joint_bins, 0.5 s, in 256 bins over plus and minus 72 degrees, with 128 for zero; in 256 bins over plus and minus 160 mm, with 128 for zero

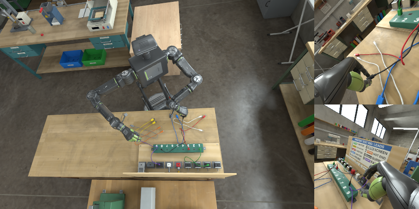R joints 101 94 -110 109 115 -14 -5, 497 -377 223, 41 46 -79, 89 0 47, 34, tips 15 22 124, 24 71 125, 7 72 125, -10 40 66, -22 39 59. L joints 71 12 -92 93 42 -109 127, 479 46 47, 0 0 -100, -66 -75 0, 0, tips 15 -37 124, 16 -57 126, 7 -45 63, -10 -43 56, -22 -42 51. Torso joints 466. Base. Camera 966 -262 1492, -45 10 -89, 49 86 -15

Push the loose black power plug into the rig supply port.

124 125 133 135 73 124 186 67 128 132 128 128 125 128 128 125 128 128 128 128 128 128 128 134 129 124 135 130 129 135 0 128 128 128 128 128 128 128 128 128 128 128 128 128 128 128 127 128 128 128
